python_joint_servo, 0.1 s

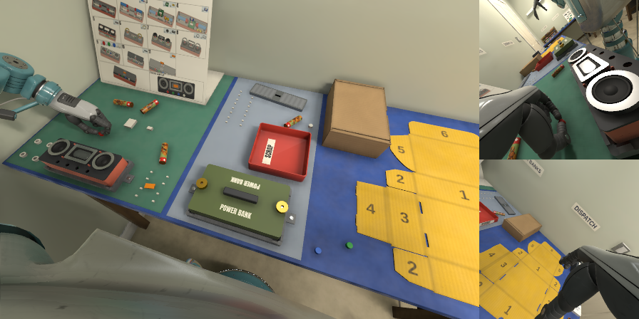R joints -8 75 76 125 95 -112 22, 314 -453 313, 0 0 -100, 100 0 0, 96, tips 15 -12 123, 21 106 124, 4 106 125. L joints 93 77 -114 55 150 -79 -114, 404 540 5, -1 -9 -100, -27 96 -9, 1, tips 18 -34 106, 18 -57 108, 6 -44 67. Torso joints 251. Base. Head 18 57. Camera 157 22 470, 52 17 -84, 31 -95 0
right.servo_j([-0.133, 1.301, 1.322, 2.190, 1.649, -1.947, 0.387])
right.gripper.move(0.096)
right.move_thumb(0.015, -0.012, 0.123)
right.move_index(0.021, 0.106, 0.124)
right.move_middle(0.004, 0.106, 0.125)
left.servo_j([1.622, 1.339, -1.994, 0.958, 2.614, -1.372, -1.985])
left.gripper.move(0.001)
left.move_thumb(0.018, -0.034, 0.106)
left.move_index(0.018, -0.057, 0.108)
left.move_middle(0.006, -0.044, 0.067)
torso.move(0.251)
base.move(0.000, 0.000, 0.000)
head.move(0.315, 0.994)

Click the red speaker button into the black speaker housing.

left.servo_j([1.632, 1.346, -1.990, 0.969, 2.603, -1.374, -1.975])
left.gripper.move(0.000)
left.move_thumb(0.018, -0.038, 0.104)
left.move_index(0.020, -0.053, 0.106)
left.move_middle(0.006, -0.044, 0.064)
